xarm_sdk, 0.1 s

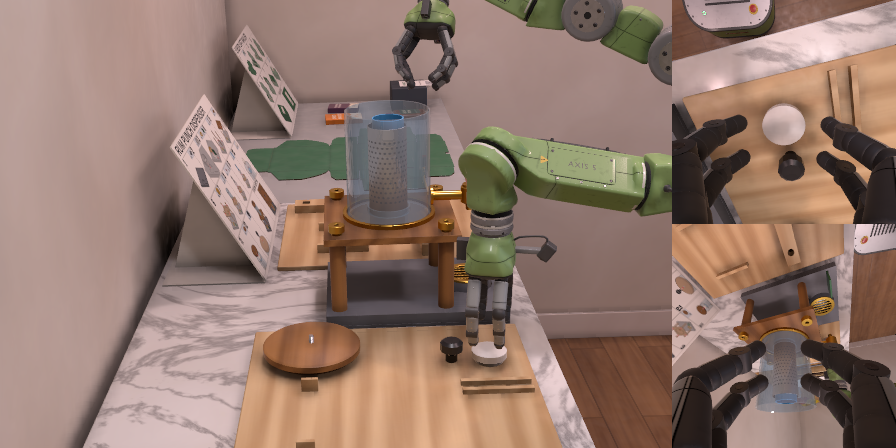R 638 -197 339, 9 57 -82, -99 15 0, 31, tips 19 -24 146, 18 23 146, -18 24 146, -18 -24 147. L 500 263 69, 0 0 -100, 9 100 0, 67, tips 19 41 146, 18 -42 146, -18 -41 146, -18 41 146. Base. Camera 483 1518 697, 18 -92 -35, -98 -17 -4
right.set_servo_cartesian([638.3, -196.6, 339.2, -179.8, 35.4, -98.8])
right.set_gripper_position(210)
right.move_thumb(18.5, -23.7, 146.3)
right.move_index(18.4, 23.4, 146.2)
right.move_middle(-18.4, 23.8, 146.5)
right.move_ring(-18.4, -23.8, 146.5)
left.set_servo_cartesian([500.2, 262.9, 69.1, -179.8, 0.2, 174.7])
left.set_gripper_position(449)
left.move_thumb(18.8, 40.9, 146.4)
left.move_index(18.4, -41.7, 146.4)
left.move_middle(-18.4, -40.8, 146.1)
left.move_ring(-18.4, 40.8, 146.1)
base.move(0.0, 0.0, 0.0)

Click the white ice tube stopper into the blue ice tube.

right.set_servo_cartesian([638.4, -196.5, 339.1, -179.9, 35.4, -98.8])
right.set_gripper_position(212)
right.move_thumb(18.5, -23.6, 146.1)
right.move_index(18.4, 23.7, 146.0)
right.move_middle(-18.4, 23.0, 146.4)
right.move_ring(-18.4, -23.0, 146.5)
left.set_servo_cartesian([500.5, 262.8, 45.2, -179.8, 0.3, 174.6])
left.set_gripper_position(447)
left.move_thumb(18.8, 41.5, 146.1)
left.move_index(18.4, -41.9, 146.4)
left.move_middle(-18.4, -41.1, 146.1)
left.move_ring(-18.4, 41.2, 146.2)
base.move(-0.1, 0.0, 0.0)
